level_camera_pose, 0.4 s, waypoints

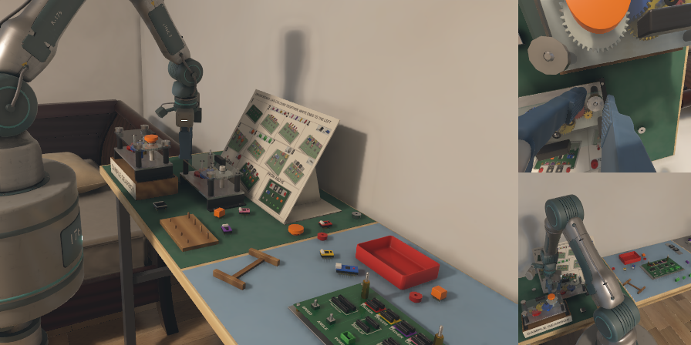R -196 460 1400, -1 99 14, -6 -14 99, 30. Base. Camera 1363, 2 35 94, 100 -5 0
R451615600499599514494486599030 B500500500

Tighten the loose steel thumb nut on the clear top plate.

R449615599488599509422485561030
